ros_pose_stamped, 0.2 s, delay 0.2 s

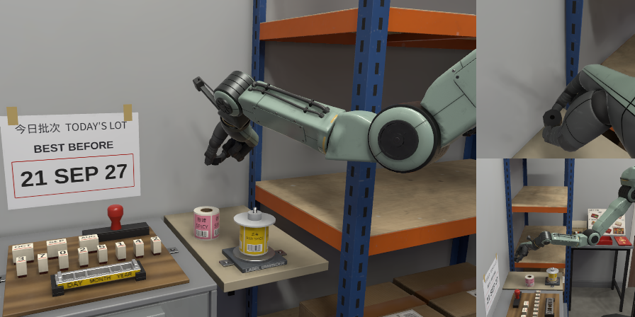R 745 442 1043, 45 42 -79, 68 -73 0, 14, tips 20 34 149, 20 81 150, 9 54 76, -14 51 67. Base. Camera -319 548 1270, 97 -14 -21, -14 -99 2
pose: {position: {x: 0.7446, y: 0.4422, z: 1.0428}, orientation: {x: -0.880, y: -0.347, z: -0.302, w: 0.121}}
gripper: {position: 0.0143}
thumb: {thumb_x: 0.0195, thumb_y: 0.0337, thumb_z: 0.1485}
index: {index_x: 0.0202, index_y: 0.0805, index_z: 0.1497}
middle: {middle_x: 0.0085, middle_y: 0.0537, middle_z: 0.0757}
ring: {ring_x: -0.0138, ring_y: 0.0510, ring_z: 0.0674}
base: {forward: 0.0000, left: 0.0000, turn_left: 0.000}

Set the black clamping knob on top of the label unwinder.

pose: {position: {x: 0.6789, y: 0.4254, z: 1.0465}, orientation: {x: -0.839, y: -0.437, z: -0.288, w: 0.151}}
gripper: {position: 0.0006}
thumb: {thumb_x: 0.0223, thumb_y: 0.0467, thumb_z: 0.1455}
index: {index_x: 0.0215, index_y: 0.0696, index_z: 0.1472}
middle: {middle_x: 0.0085, middle_y: 0.0537, middle_z: 0.0756}
ring: {ring_x: -0.0138, ring_y: 0.0517, ring_z: 0.0675}
base: {forward: 0.0002, left: 0.0000, turn_left: 0.000}
